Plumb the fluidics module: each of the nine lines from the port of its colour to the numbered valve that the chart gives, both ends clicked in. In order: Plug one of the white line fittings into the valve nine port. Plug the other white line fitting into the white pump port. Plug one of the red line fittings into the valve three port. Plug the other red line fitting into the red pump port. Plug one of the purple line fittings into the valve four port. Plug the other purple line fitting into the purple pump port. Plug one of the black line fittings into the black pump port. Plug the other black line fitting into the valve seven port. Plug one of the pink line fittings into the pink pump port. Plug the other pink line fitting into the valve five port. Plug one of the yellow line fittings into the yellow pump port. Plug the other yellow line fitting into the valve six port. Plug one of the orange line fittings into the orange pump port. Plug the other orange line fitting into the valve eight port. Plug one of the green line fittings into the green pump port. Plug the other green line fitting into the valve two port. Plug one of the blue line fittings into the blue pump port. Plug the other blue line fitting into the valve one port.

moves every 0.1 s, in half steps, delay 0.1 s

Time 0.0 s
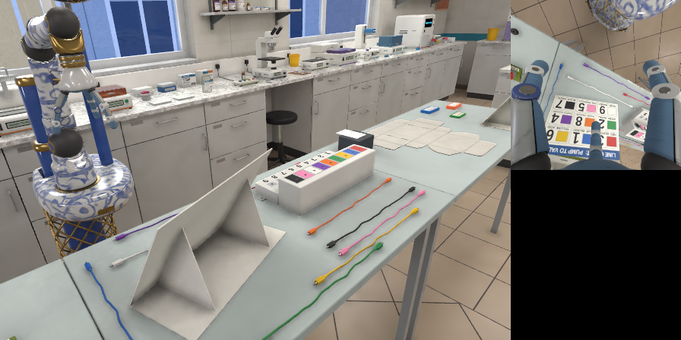C526 R381566472499600500576500565142t500418647i571541647m429541647e327518532

hold
R500496500
R500484500e500486500
R500470500e500468500
R500458500e500456500
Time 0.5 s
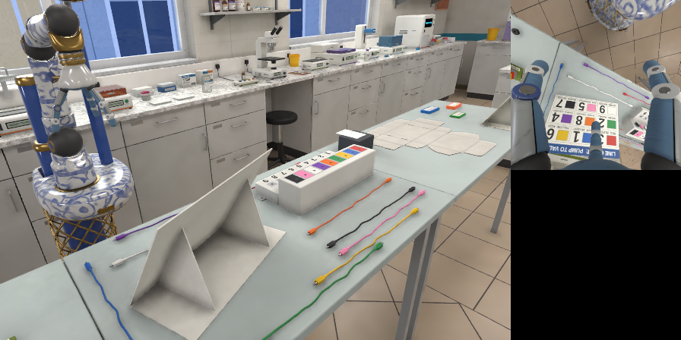C526 R381563472499600500576500565142t500418647i571541647m429541647e328517531

R500448500e502456498
R500448500e502458498
R500454500e500458500
R500458500e500458500
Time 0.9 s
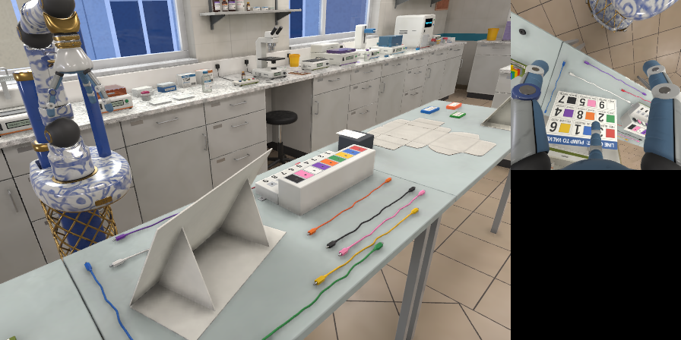C526 R381553472499600500576500565142t500418647i571541647m429541647e328508531

R500460500e500458500
R500458500e500458500
R500460500e500458500
R500458500e500458500
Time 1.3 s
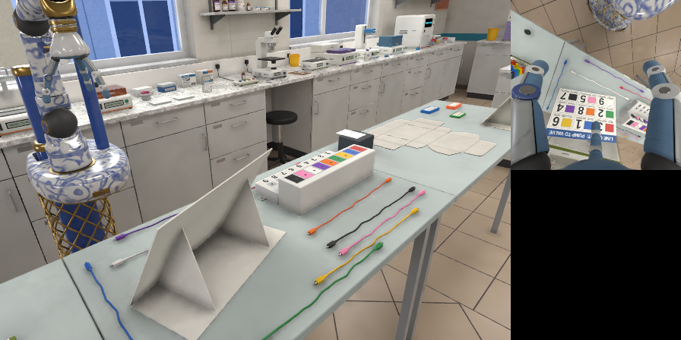C526 R381544473499600500576500565142t500418647i571541647m429541647e328499531

R500458500e500458500
R498460500e500458500
R498470500e498458502
Re498472502
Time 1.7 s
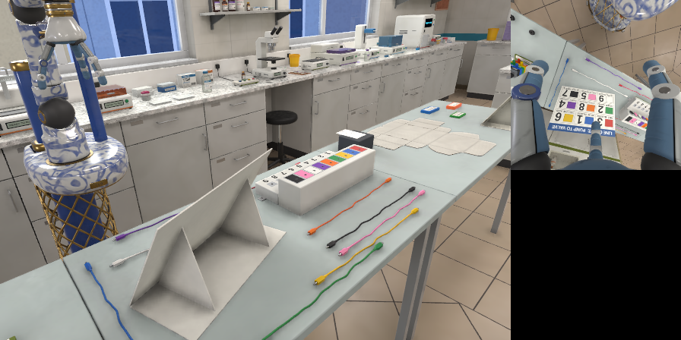C526 R381536472499600500576500565142t500418647i571541647m429541647e328490531

R500496500
hold
hold
hold
Rt500503500i496497500m504497500
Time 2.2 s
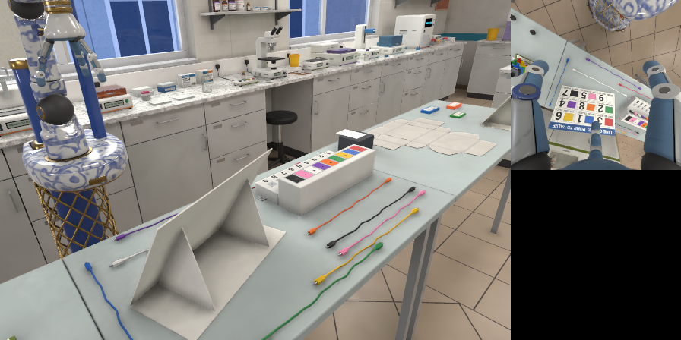C526 R381535472499600500576500565142t500418647i571541647m429541647e327487532

Rt500508501i490494502m510494502
Rt500517504i472484506m528484506
Rt500518503i471484504m529484504
Rt500517502i471484501m529484501
Rt500512500i472484497m528484497
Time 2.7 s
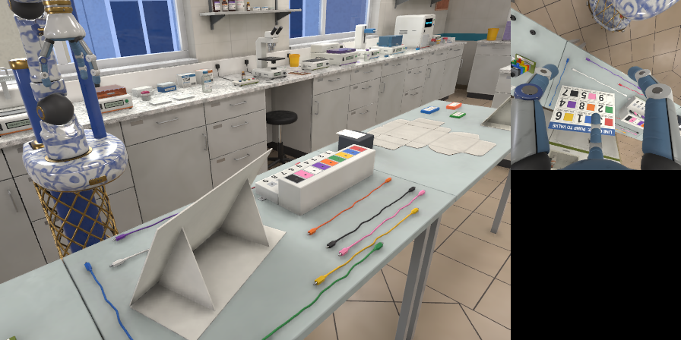C526 R381535472499600500576500565102t500434650i548528652m452528652e327487532

Rt500511498i475486495m525485495
Rt500512497i481489496m519489496
Rt500511497i490494497m510494497
hold
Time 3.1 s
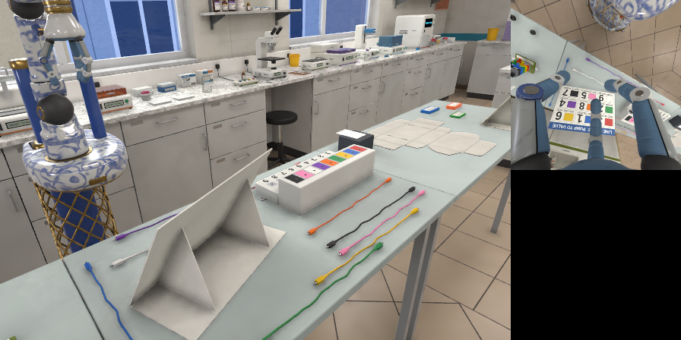C526 R381535472499600500576500565045t500450649i518511648m482510648e327487532

Rt500503499
hold
B500501500
B502507500
B506518501
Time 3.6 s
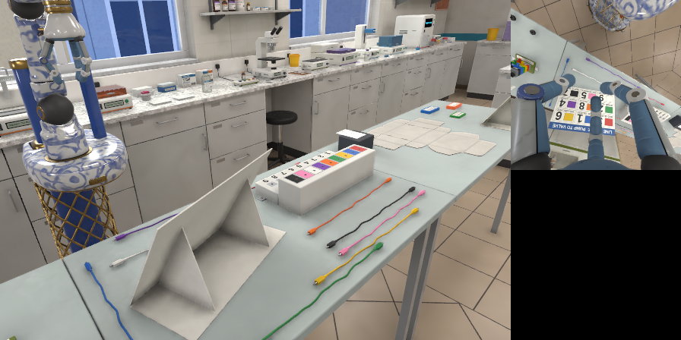C526 R381535472499600500576500565034t500457647i514508646m486508647e327487532

B510532502
B514543502
B516551502
R502500500 B518555502
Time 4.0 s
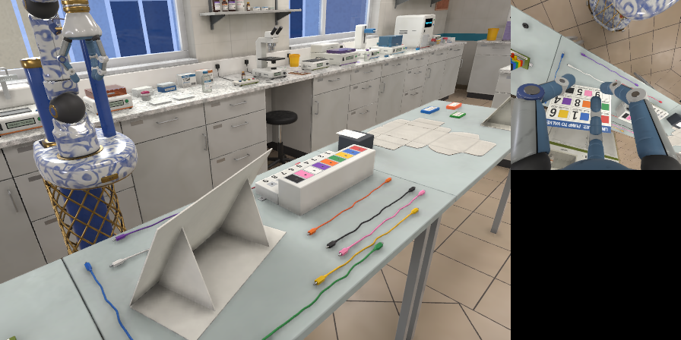C526 R393535478499600500576500565034t500457647i514508646m486508647e339487537

B517555502
B516551502
B514543502
B511533502
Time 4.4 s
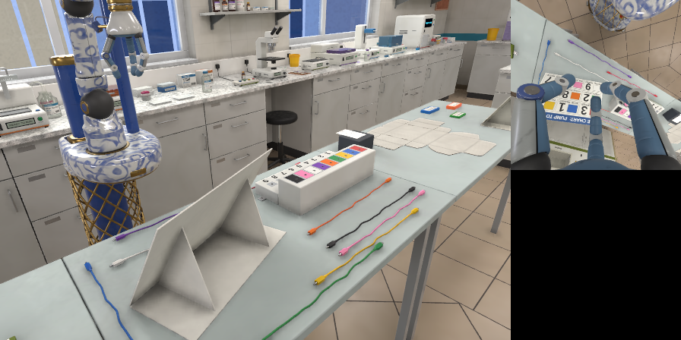C526 R416535488499600500576501565034t500457647i514508646m486508647e361487546

B507521501
hold
hold
hold
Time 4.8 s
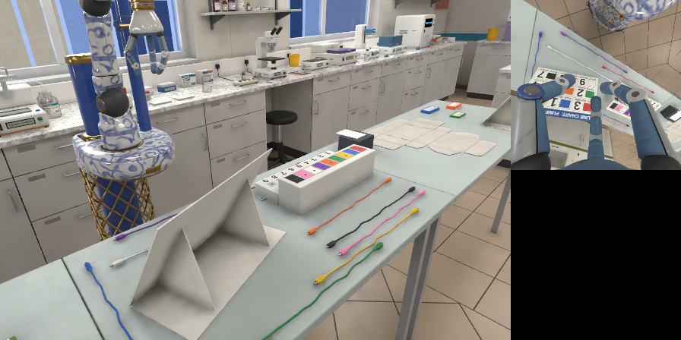C526 R426535492499600500575501566034t500457647i514508646m486508647e371487550

hold
hold
hold
R506508501500510500500
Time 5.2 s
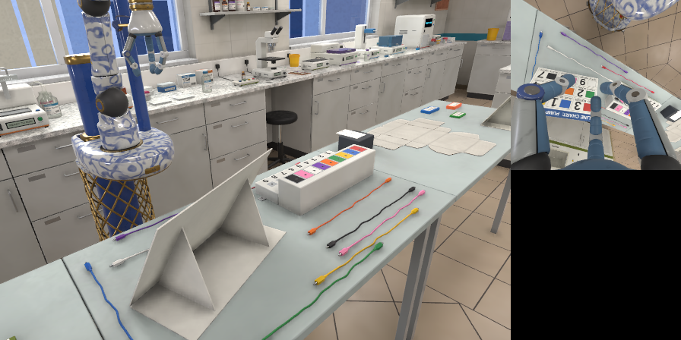C526 R425535491499600500575501566034t500457647i514508646m486508647e370487550

R516522501498522500500
R528538502498540500500
R540554504498556498500
R550568506498572498500
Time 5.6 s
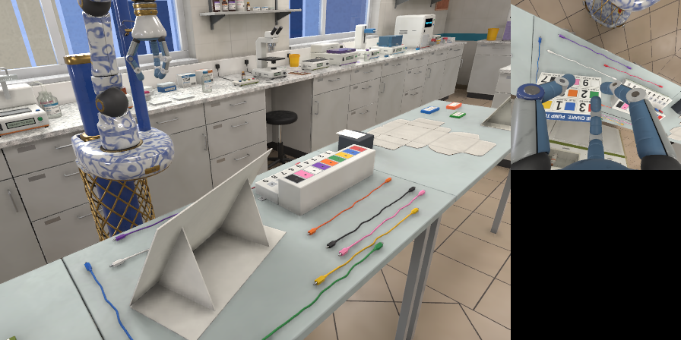C526 R428539492499600499585501553034t500457647i514508646m486508647e372487549

R558578508497584495500
R562582508497588495500
R562582508497588495500
R562584507497590493500
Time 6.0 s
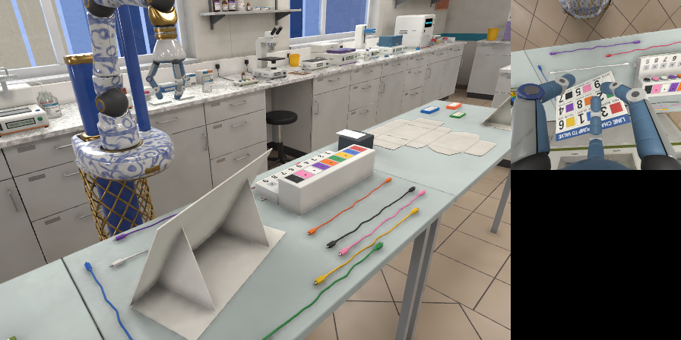C526 R440555493500600497600500499034t500457647i514508646m486508646e377488547

R560584506497588493500
R558584506498588491500
R560584506498588491500
R560584506498590491500
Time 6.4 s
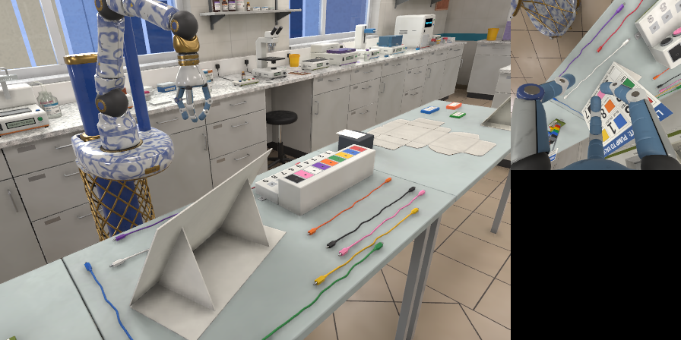C526 R452573494501600494579496439034t500457647i514508646m486508646e388491544

R558586506498588489500
R554588507498588489500
R552588506498588489500e570534508
R552590506498588487500e571540512
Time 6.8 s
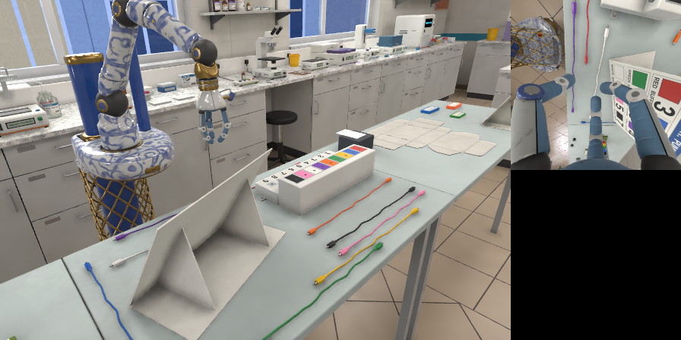C526 R464592496502600492526491404034t500457647i514508646m486508646e401496543

R548592506498588487500e571544514
R542594504500588488500
R540596504500584488500
R534602503498572487500
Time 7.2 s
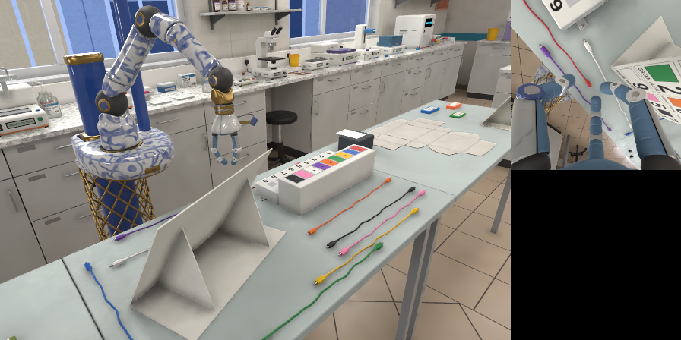C526 R474611497503599489462491408034t500457647i514508646m486508646e417506545

R528608502498558489500
R520602502500538492500
R514588501499522494500
R506564499499510496500
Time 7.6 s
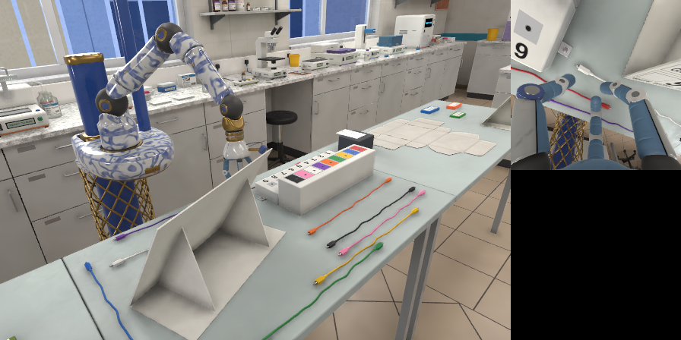C526 R480633497504599487427494432034t500457647i514508646m486508646e429519546

R502542500
R500520500
R500506500500500500500
hold
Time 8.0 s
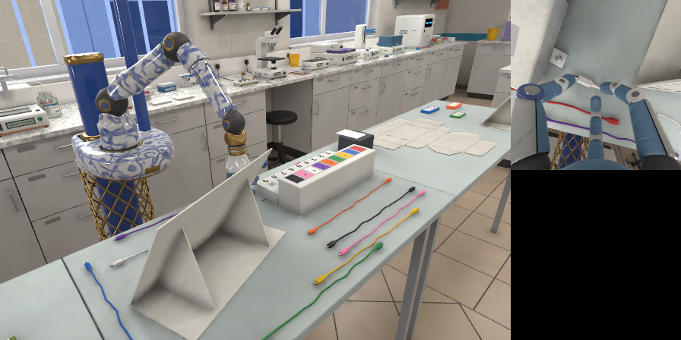C526 R481643497505599486424495435034t500457647i514508646m486508646e433525545

hold
R497502495500498498500
R493504493502496498500
R495508493
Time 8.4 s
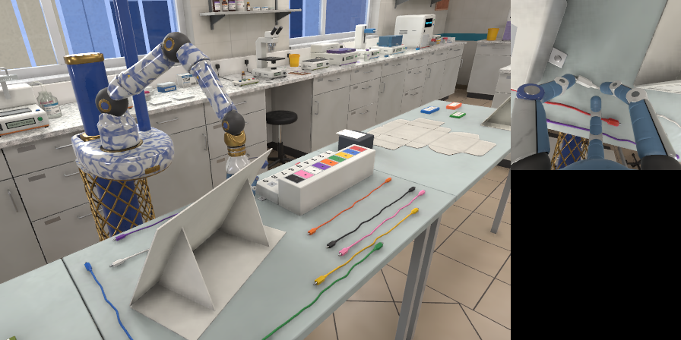C526 R481643497506599486424495435034t500457647i514508646m486508646e433525544

R498514498
R500516500
R500512500
R500510500
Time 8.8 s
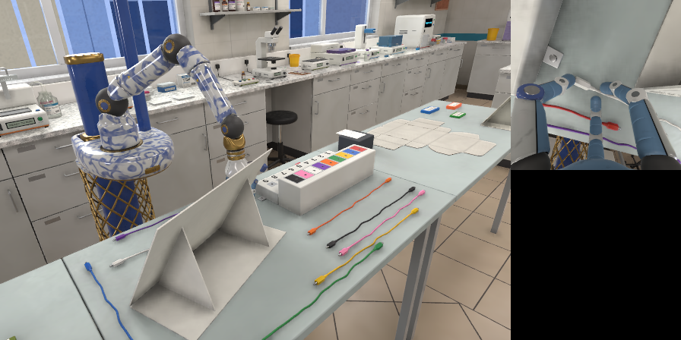C526 R481646496506599487425496434034t500457647i514508646m486508646e434526542

R500510500
hold
hold
hold
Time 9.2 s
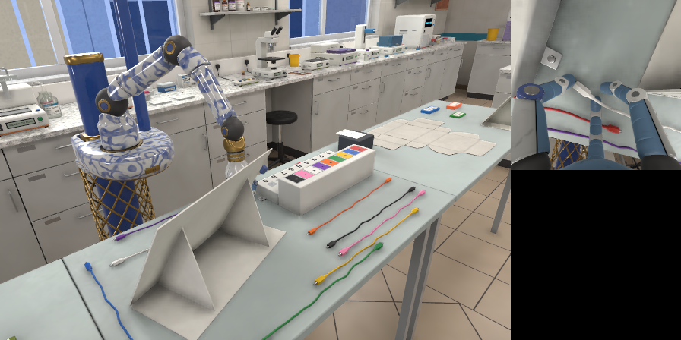C526 R481648496506599487425496434034t500457647i514508646m486508646e434527542

hold
Ri493496500m507496500
hold
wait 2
Rt500501501
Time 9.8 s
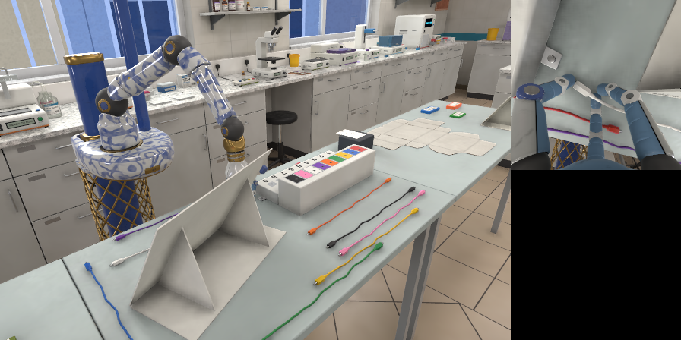C526 R481648496506599487425496434025t500457647i508505647m492505647e434527542

hold
Rt500501500
hold
Rt500500499
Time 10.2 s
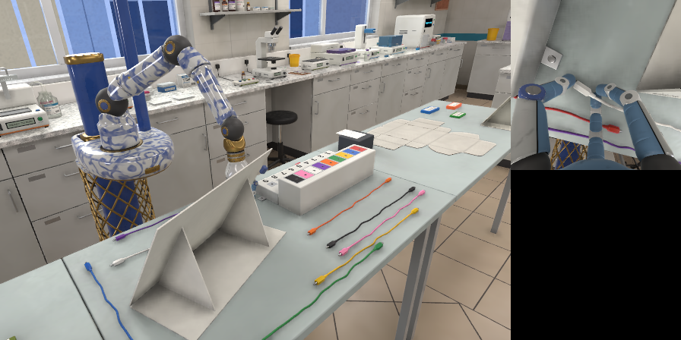C526 R481647496506599487425496434024t500457647i507504647m492505647e434527542

Rt500500499
Rt500500499
Rt500500499
R498500500503500496500
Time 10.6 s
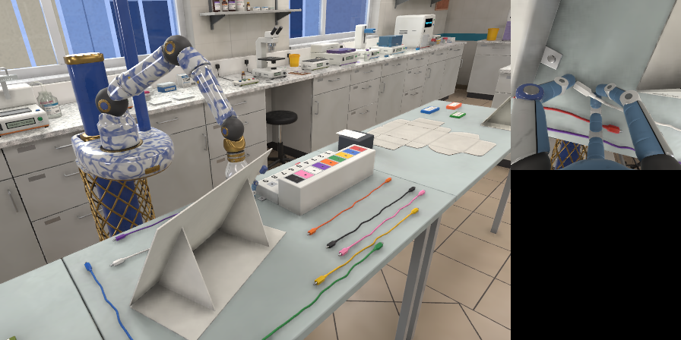C526 R481648496506599487425496434024t500457646i507504647m492504647e434527542

R493498496516498483500
R489496492531494468500t500500501
R487492485540492455500
R487490485545490448500
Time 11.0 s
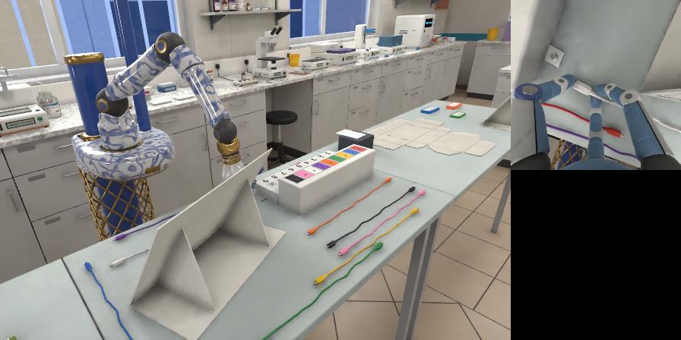C526 R480648496517599498426511433024t500457646i507504647m492504647e428523530

R491486486546490446500
R495484487545490448500
R496482489537492457500
R496484491529496467500
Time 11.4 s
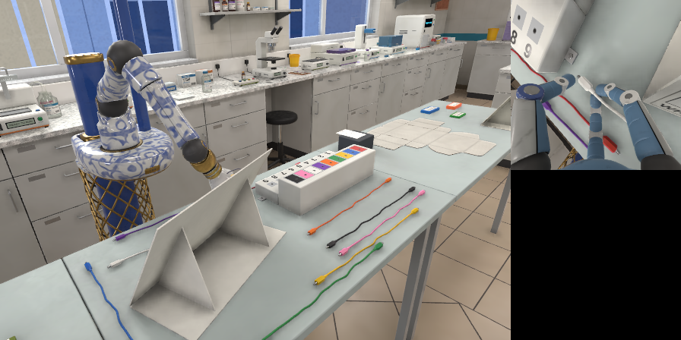C526 R479646495549582529443555439024t500457646i507504647m493504647e403529495

R498490498516498481500
hold
hold
R500500500
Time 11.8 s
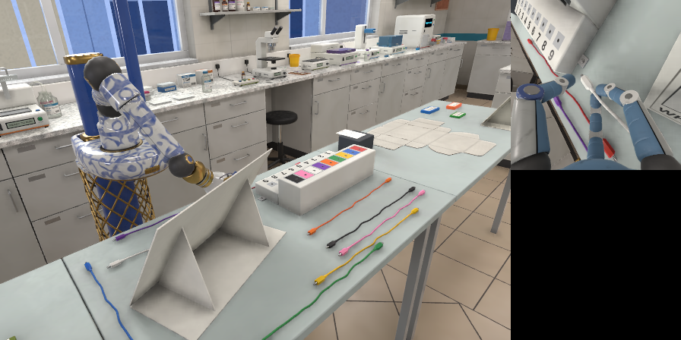C526 R479643495560570540454570446024t500457646i507504647m493504647e393535486

Rt500510500
Rt500504503
Rt500504503
Rt500505502
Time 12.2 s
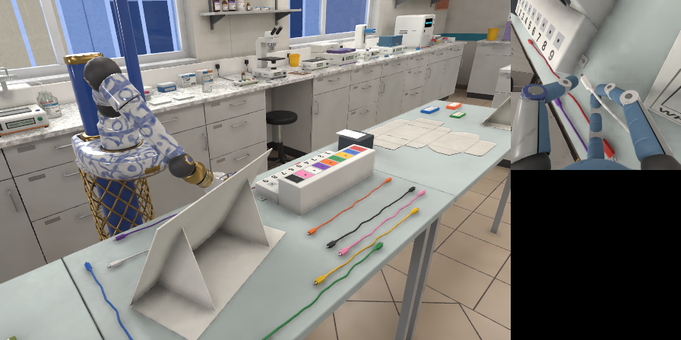C526 R479643495560569540454571446020t500463647i507504647m493504647e393536486

Rt500507501
Rt500509500
Rt500509500
Rt500510499
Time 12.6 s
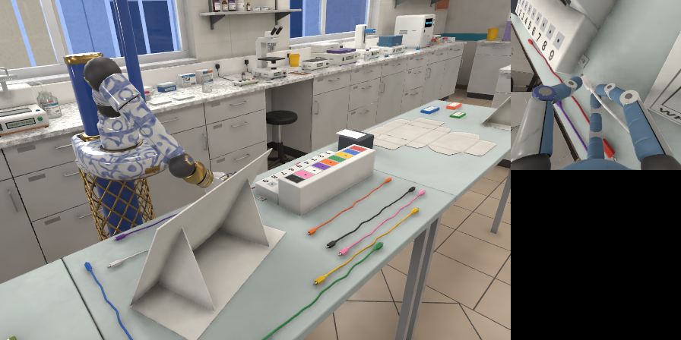C526 R479643495560569540454571446016t500469650i507504647m493504647e393536486

Rt500510499
Rt500511498
Rt500510498
hold
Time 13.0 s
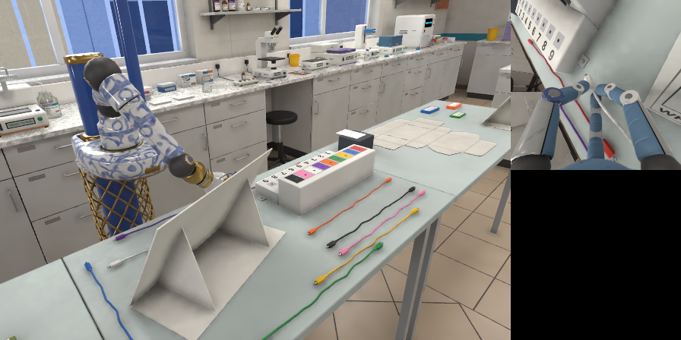C526 R479643495560569540454571446008t500482648i507504647m493504647e393536486

Rt500504499i499499500
Rt500505498i498498500
Rt500505497i498498499m501499499
R500494500t500506496i497497498m502498499
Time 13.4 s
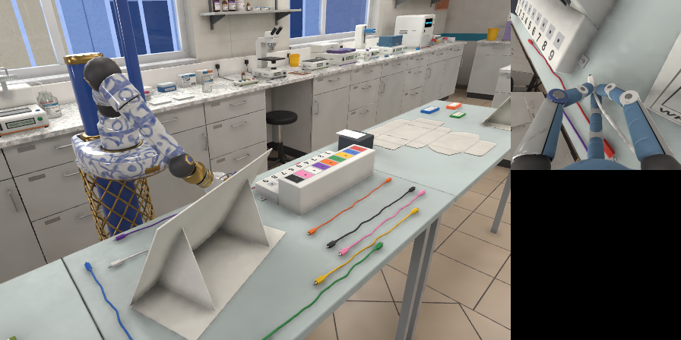C526 R479643495560569540454571446004t500487647i507505647m493505647e393536486

R498488500i497497497m502497499
R496480497500500502500i498496497m503496498
R495472495496500507500m503495498
R490462490491500514500
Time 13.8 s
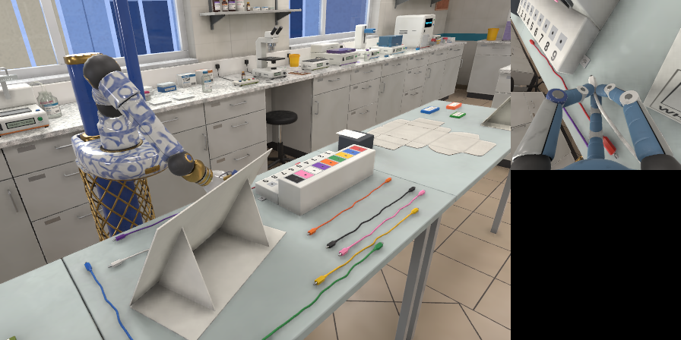C526 R478641494560570540453570446003t500489646i507505646m493504647e393534487

R481454484485500522500
R474448478482498529500
R471446474477498534500
R469444471474500538500
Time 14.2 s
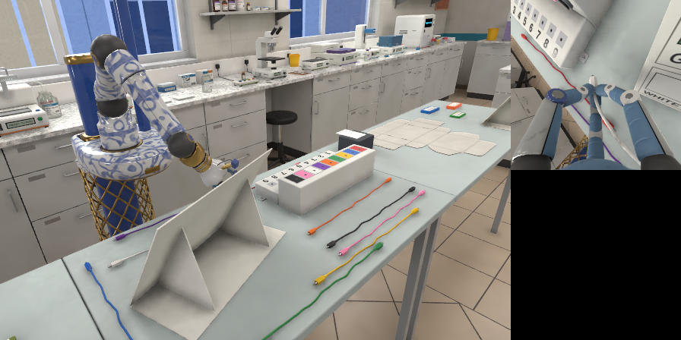C526 R474632491548581533444558440003t500488646i507504646m493504647e398520498

R467442471474500540500
R467444471474500540500
R468446469474500540500
R466444468473500541500
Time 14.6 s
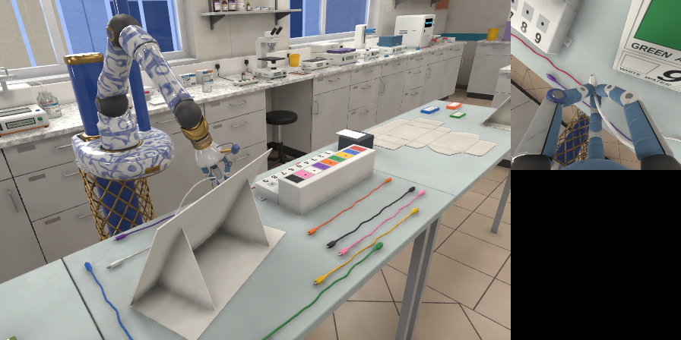C526 R467621484525595517433529432003t500488646i507504646m493504647e404509516

R464442468473502541500
R460438467476506536500
R456430466479508531500
R447418469485508523500
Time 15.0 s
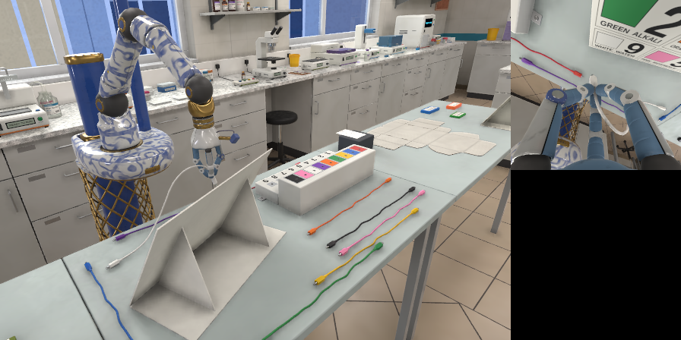C526 R458609477498600499428498431003t500488646i507504646m493504647e408506527

R440406473489510516500
R434394484492512509500
R436390501497514504500
R454402525500514502500
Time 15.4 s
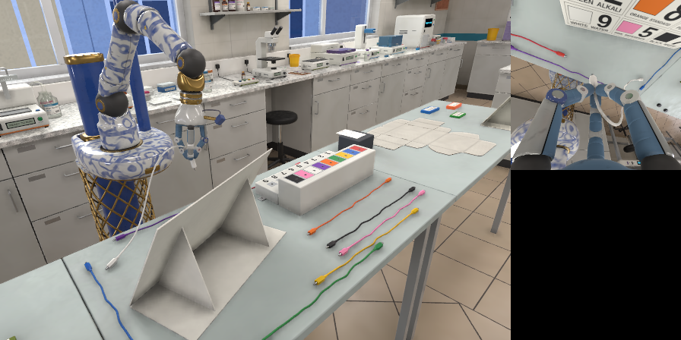C526 R446590472487599491424484437003t500488646i507504646m493504647e402499533

R477424544500512502500
R511464557500510502500
R541504559500510500500
R571544551
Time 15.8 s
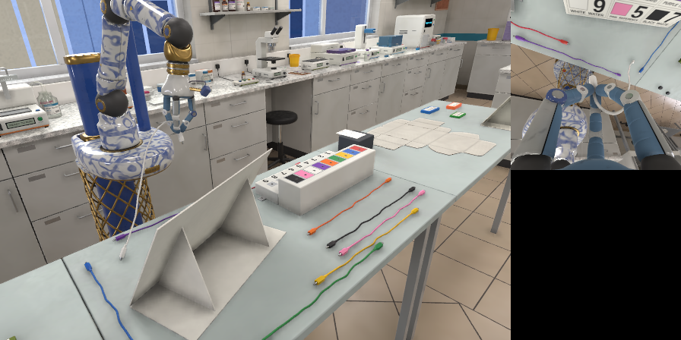C526 R441574480486599492418484444003t500488646i507504646m493504647e393493540

R589570545500504500500
R598586538
R601588535
R601586537
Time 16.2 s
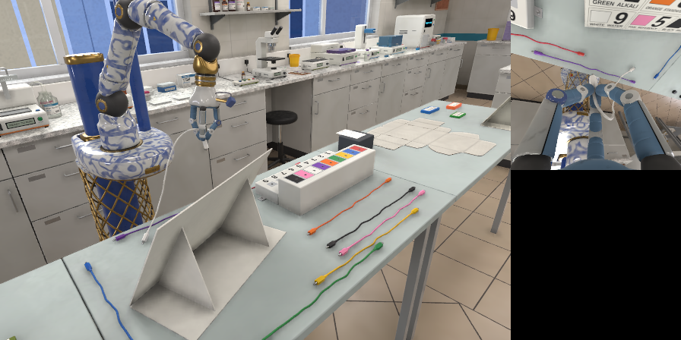C526 R458587489485599492417483448003t500488646i507504646m493504647e404499539

R604582540
R607572546
R608564551
R607558557
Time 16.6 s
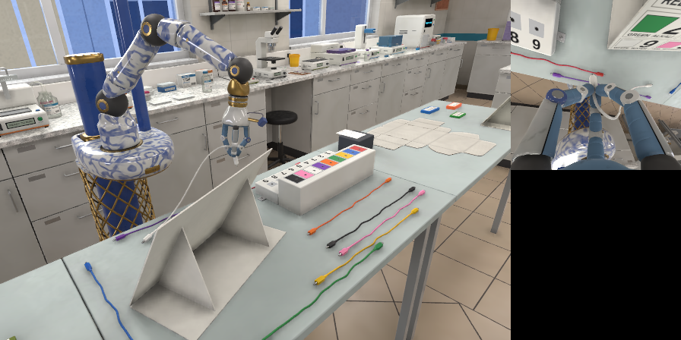C526 R480604497485599492417483448003t500488646i507504646m493504647e422513539

R604556560
R589554553
R569550543500500498500
R545540528
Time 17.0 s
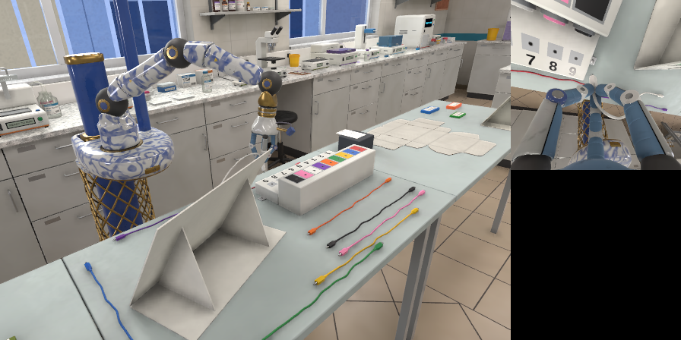C526 R501616509485598491417483448003t500488646i507504646m493504647e437531541

R525530515
R511516506
hold
hold
